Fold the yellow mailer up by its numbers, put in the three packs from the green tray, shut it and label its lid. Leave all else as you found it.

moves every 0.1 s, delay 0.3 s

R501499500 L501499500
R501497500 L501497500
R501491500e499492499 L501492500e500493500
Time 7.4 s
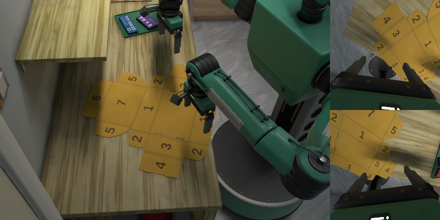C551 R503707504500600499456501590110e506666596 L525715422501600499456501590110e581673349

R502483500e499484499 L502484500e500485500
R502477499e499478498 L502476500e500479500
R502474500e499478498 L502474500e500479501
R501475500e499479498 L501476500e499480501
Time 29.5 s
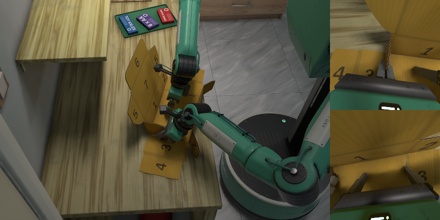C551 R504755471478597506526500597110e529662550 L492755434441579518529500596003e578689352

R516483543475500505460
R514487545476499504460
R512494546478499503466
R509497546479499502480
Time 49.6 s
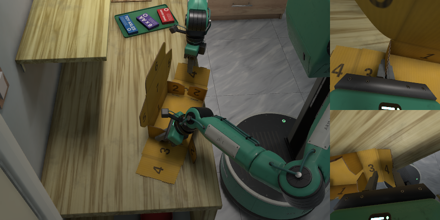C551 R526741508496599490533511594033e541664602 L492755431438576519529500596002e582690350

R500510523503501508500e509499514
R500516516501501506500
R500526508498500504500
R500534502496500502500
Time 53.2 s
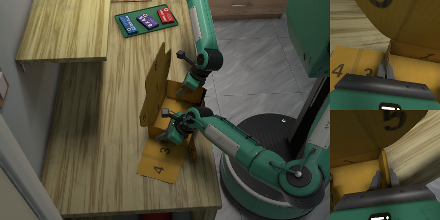C551 R512750481450585517533501594018e529664555 L492755431438576519529500596002e581690350

R499502502
R500506502
R500511502
R501516501
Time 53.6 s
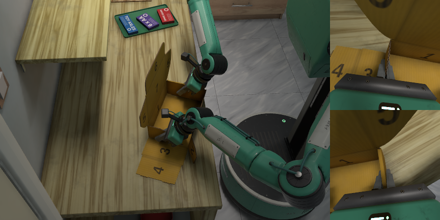C551 R512750482448583518532500595009e528664554 L492755431438576519529500596002e581690350

R501518501
R501516501500500498503
R498501500500500500500 L499501500500500500500
R498500500
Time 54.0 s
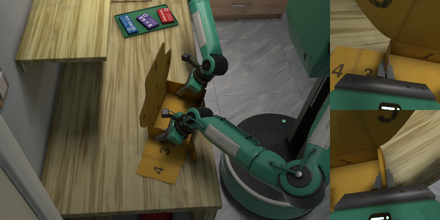C551 R513751482447583518533500595009e529665554 L492755431438576519529500596002e581690350

R498499501500501501497
hold
hold
R501500501500500501497
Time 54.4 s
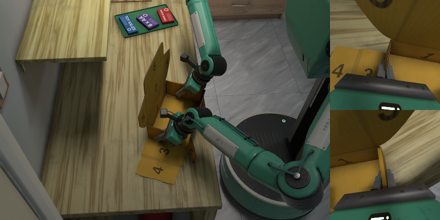C551 R512752482448583518532500595011e528664554 L491755430439577519529500596002e581690350

R501502501 L500502501
R501506501
R501508501
R500499501500500500500 L500499501500500500500
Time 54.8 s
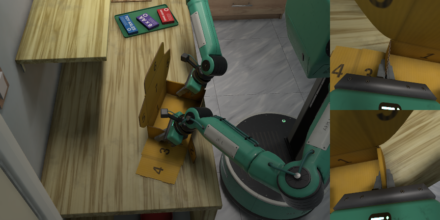C551 R512752482447583518532500595009e528664554 L492754430439577519529500596002e582689350

hold
R500499501500500501504
hold
hold
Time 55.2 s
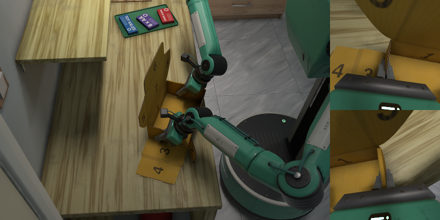C551 R512751482448583518532500595009e529664554 L492754431439577519529500596002e581689350

R501500501500500500497
hold
R500501501500500500497
L501501500
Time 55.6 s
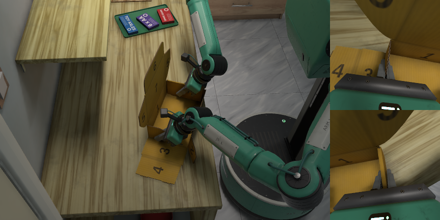C551 R512751482447583518532500595010e529664554 L492754431439577519529500596002e581689350

L501505501
R501503501 L501510501
R500506501 L501511501
R499511501
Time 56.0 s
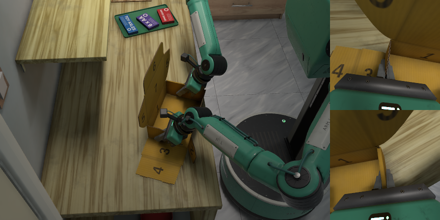C551 R512751482448583517532500595009e529664554 L492754430439577519529500596002e581689350

R498515500500500500500
R497520500
R497524500
R496528501499500499500
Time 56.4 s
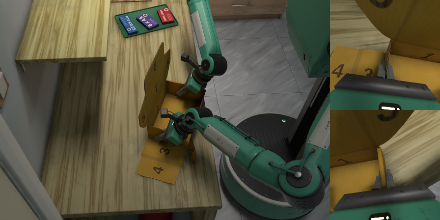C551 R512751482448583518532500595009e529665554 L492755431439577519529500596002e581690350

R496528501499500499500
hold
hold
hold
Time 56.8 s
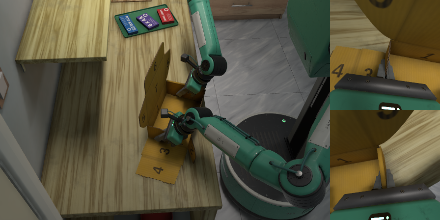C551 R512752482448584517532500595010e529665554 L492755430438577519529500596002e581690350

hold
hold
hold
hold
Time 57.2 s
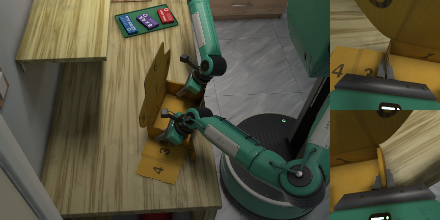C551 R512753482448584517532500595009e529666554 L492755430438577519529500596002e581690350

hold
hold
R497523503
R498522505
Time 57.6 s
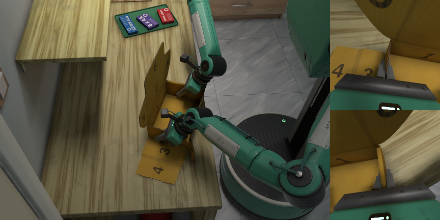C551 R512753482449584517532500595009e529666554 L492755430438577519529500596002e581690350

hold
R499521505
hold
hold
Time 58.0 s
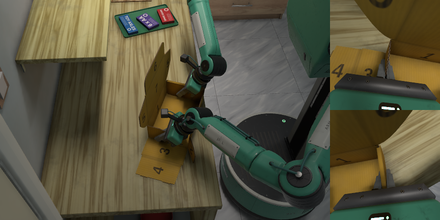C551 R512753482448584517532501595009e529666554 L492755430438576519529500596002e581690350

hold
R498522504
R498523504
hold
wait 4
